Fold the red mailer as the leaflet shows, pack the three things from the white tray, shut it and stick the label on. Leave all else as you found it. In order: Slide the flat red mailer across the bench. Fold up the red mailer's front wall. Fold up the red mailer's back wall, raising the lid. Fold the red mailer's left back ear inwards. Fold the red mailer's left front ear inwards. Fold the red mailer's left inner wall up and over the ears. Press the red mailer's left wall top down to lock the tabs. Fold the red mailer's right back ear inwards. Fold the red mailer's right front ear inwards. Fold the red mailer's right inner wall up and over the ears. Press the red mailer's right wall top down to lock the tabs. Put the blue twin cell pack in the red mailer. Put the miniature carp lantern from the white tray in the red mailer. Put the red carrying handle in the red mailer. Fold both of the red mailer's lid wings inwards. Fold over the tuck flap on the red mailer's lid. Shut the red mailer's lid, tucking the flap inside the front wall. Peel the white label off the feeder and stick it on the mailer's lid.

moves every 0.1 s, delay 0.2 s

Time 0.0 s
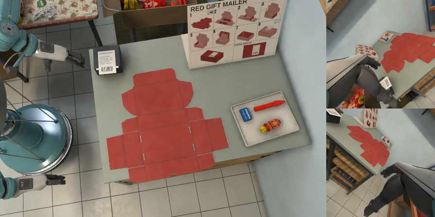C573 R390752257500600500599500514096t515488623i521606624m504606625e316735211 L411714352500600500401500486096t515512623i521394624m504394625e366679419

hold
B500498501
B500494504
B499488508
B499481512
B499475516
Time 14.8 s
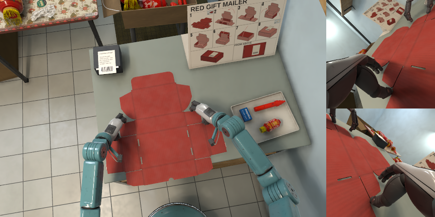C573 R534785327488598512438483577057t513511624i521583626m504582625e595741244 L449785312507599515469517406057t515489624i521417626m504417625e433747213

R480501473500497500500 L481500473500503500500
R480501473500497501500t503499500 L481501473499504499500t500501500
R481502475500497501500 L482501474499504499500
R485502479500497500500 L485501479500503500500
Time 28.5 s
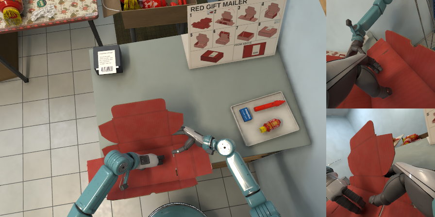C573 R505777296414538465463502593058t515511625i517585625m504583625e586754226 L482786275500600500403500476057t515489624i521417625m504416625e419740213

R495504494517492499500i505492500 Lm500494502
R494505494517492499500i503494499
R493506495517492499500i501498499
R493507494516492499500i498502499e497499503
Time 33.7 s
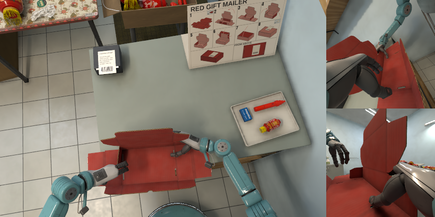C573 R502782293421556474445457572055t516512624i519580626m504583625e583754227 L451765263520597511414523454057t515489624i521417625m504417625e393726183

Rt500495502i497496501 L480499455498513502500
Rt500493503i495493502 L482502458498512502500
Rt499491502i494493501 L484508464499511501500
Rt492487500i498496500 L487519473499508501500
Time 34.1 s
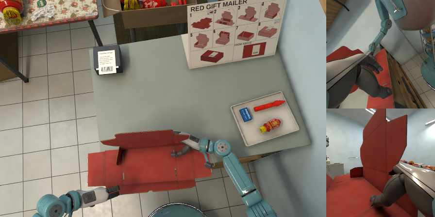C573 R502783292422556473445458572056t516514624i523586625m504583625e583754227 L442764242518598506406519470057t515489624i521417625m504417625e385711170

Rt486484498i501501500 L492535486
Rt481486497i503503500 L495539501
Rt478491496i505505499 L496529517
Rt478495496i506505498 L496516529
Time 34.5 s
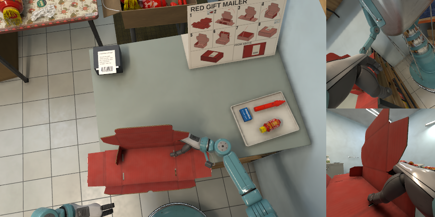C573 R502783293422557474445457572053t520513626i518580626m504583625e583754227 L437772231517599504403517481057t515489624i521417625m504417625e384705165

Rt478498496i506505498 L497506537
Rt478498496i503501499 L500502540
Rt478496497i499497501 L506501541
Rt478493497i495492502 L515500537
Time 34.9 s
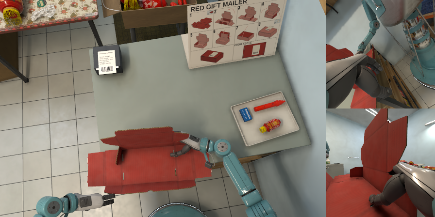C573 R502783292422556474445457572056t517514624i524587624m504583625e583754227 L436781241517598503403517481057t515489624i521417625m504417625e390721172

Rt479490498i493493502 L525500530
L533500519
L539501507m498493501
L537500494m498493501
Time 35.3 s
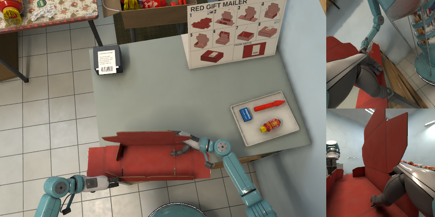C573 R502782293421556474446457572054t513515623i520585626m504583625e583754227 L441781256517599503403517481054t515489624i521417625m505423625e396730185

L532500481m498492501
L523500478m498493500
L511500487m499496500
hold
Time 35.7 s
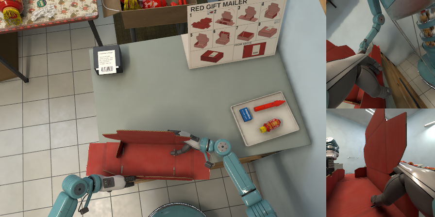C573 R502782293421556475446457572054t512515624i517585626m504583625e583754227 L457781254516599503403517481057t515489624i521417625m504417626e399734186

Lm501500500
Lm501501500
hold
Lm500502500
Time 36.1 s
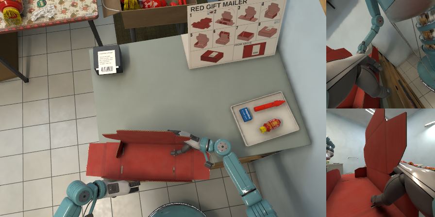C573 R502782293422556475446457572054t512515624i517585626m504583625e583754227 L460781251517599503403517481058t515489624i521417625m503414626e399733183

L499502501
Lm500502500
hold
Lm500502499
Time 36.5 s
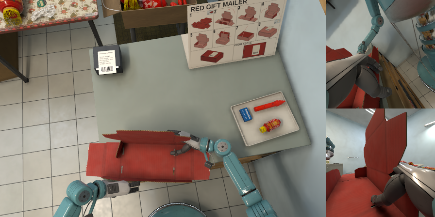C573 R502782293422557475446457572054t512515624i517585626m504583625e583754227 L459781251517599503403517481058t515489624i521417625m504415626e399733183

hold
L499498501
L497483497
L495467494
L489462500
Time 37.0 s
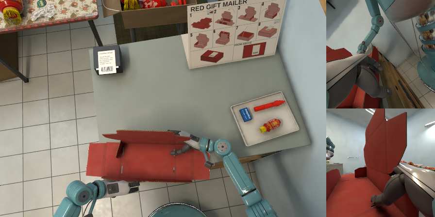C573 R502782293422556475446457572054t512515624i517585626m504583625e583754227 L459780250517599503403517481056t515489624i521417625m504418625e399733183

L482467511m500500501
L478481524500498498500
L476493535500496497500
L475500540500495497500
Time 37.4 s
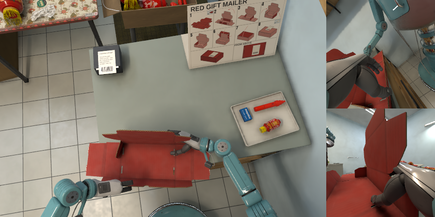C573 R502782293422556475446457572054t512515624i517585626m504583625e583754227 L453765252517599504403517480056t515489624i521417625m504417625e393727184

L475503541501494498500
L475504541501494498500
L476505541501494498500
L480512536501495499500
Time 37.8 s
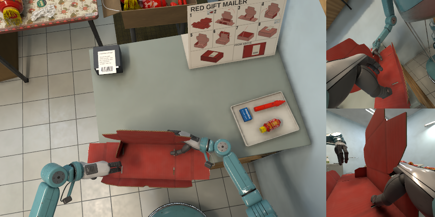C573 R502782293422557475445457572054t512515624i517585626m504583625e583754227 L443765269521598506406522473056t515489624i521417625m504418626e396728193

L485521529501497500500
L492532521500498500500
L499540513
L513531501
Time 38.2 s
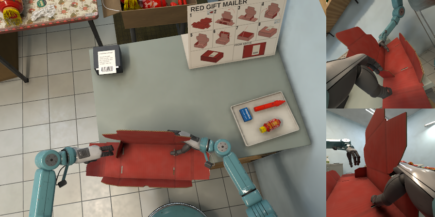C573 R502782293422557475446457572054t512515624i517585626m504583625e583754227 L435771284523597508409524468056t515489624i521417625m504418626e401730204

L526515493
L534505495
L536502503m500499500
L534501514
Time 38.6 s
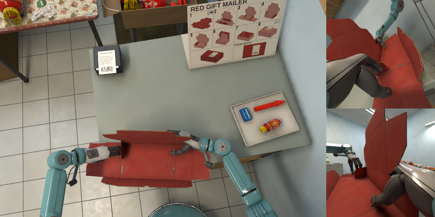C573 R502782293422557475445457572054t512515624i517585626m504583625e583754227 L442781283523597508409524467056t515489624i521418625m504418626e406734206

L529498522e514500521
L513486509
L496472490
Rt504492500i506498499 L487464480
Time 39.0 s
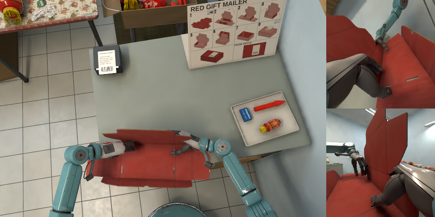C573 R502782293421556475446457572054t513515624i517585626m504583625e583754227 L456781289523597507409524467056t515489624i521417625m505419625e412736210

Rt507488500i507500499 L487466478m500499499
Rt508485500i506499499 L492478486
Rt500484500i505494499
Rt490485500i502491499 Lm500500501
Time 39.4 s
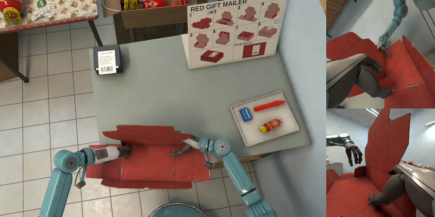C573 R502784293422557474445457572057t522513624i523587625m504583625e583754227 L451766281522597508409524467057t515489624i521417625m504417625e404732204

Rt483488499i498491500
hold
Rt485507499i494502501
Rt485510498i494504501
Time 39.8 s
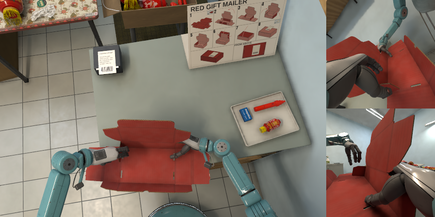C573 R501783293422556474445457572060t525506625i524580625m504583625e582754227 L451766280523597508409524467057t515489624i521417625m504416626e403732203

Ri494505500
Ri500502500
Ri503500500 L498500497500501500500
Ri504499500 L489499482500505501500
